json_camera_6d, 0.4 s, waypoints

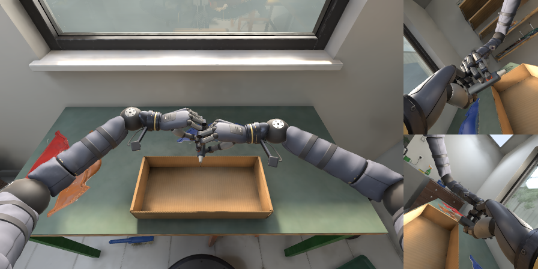R 5 44 573, -71 46 54, -71 -45 -54, 15, tips 17 34 126, 23 66 124, 4 63 121, -10 40 66, -21 39 59. L -3 5 605, 70 46 54, -71 45 54, 17, tips 15 -31 124, 21 -62 126, 4 -64 126, -12 -56 122, -28 -58 109. Base. Head 0 50. Camera 1421, 0 -64 -77
{"right": {"position": [0.005, 0.044, 0.573], "rotation": [0.003, 0.766, -0.643, -0.707, -0.453, -0.543], "gripper": 0.015, "thumb": [0.017, 0.034, 0.126], "index": [0.023, 0.066, 0.124], "middle": [0.004, 0.063, 0.121], "ring": [-0.010, 0.040, 0.066], "little": [-0.021, 0.039, 0.059]}, "left": {"position": [-0.003, 0.005, 0.605], "rotation": [0.002, 0.765, -0.644, -0.709, 0.455, 0.538], "gripper": 0.017, "thumb": [0.015, -0.031, 0.124], "index": [0.021, -0.062, 0.126], "middle": [0.004, -0.064, 0.126], "ring": [-0.012, -0.056, 0.122], "little": [-0.028, -0.058, 0.109]}, "base": [0.000, 0.000, 0.000], "head": [-0.002, 0.874]}

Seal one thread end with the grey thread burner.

{"right": {"position": [0.005, 0.044, 0.573], "rotation": [0.003, 0.766, -0.643, -0.705, -0.454, -0.544], "gripper": 0.000, "thumb": [0.018, 0.066, 0.113], "index": [0.022, 0.052, 0.119], "middle": [0.005, 0.050, 0.115], "ring": [-0.010, 0.040, 0.067], "little": [-0.021, 0.039, 0.060]}, "left": {"position": [-0.003, 0.005, 0.606], "rotation": [0.004, 0.766, -0.643, -0.708, 0.457, 0.539], "gripper": 0.025, "thumb": [0.015, -0.026, 0.124], "index": [0.021, -0.067, 0.126], "middle": [0.004, -0.068, 0.126], "ring": [-0.012, -0.061, 0.122], "little": [-0.028, -0.063, 0.109]}, "base": [0.000, 0.000, 0.000], "head": [-0.003, 0.874]}
